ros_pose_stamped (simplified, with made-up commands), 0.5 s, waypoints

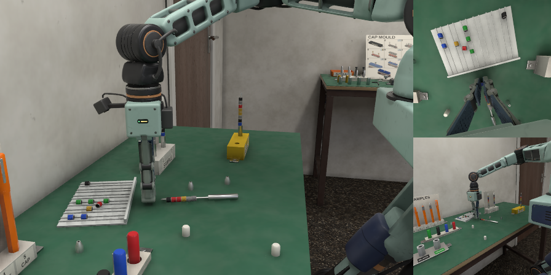R 536 70 27, 0 0 -100, 27 -96 0, 8. Base. Camera 298 717 340, 18 -94 -29, -98 -18 0
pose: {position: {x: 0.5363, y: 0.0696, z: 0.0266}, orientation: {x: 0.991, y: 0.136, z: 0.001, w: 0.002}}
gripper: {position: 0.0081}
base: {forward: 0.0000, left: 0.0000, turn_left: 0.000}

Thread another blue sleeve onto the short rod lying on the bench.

pose: {position: {x: 0.5148, y: 0.0629, z: 0.0223}, orientation: {x: 0.991, y: 0.136, z: 0.002, w: 0.002}}
gripper: {position: 0.0001}
base: {forward: 0.0000, left: -0.0001, turn_left: 0.000}
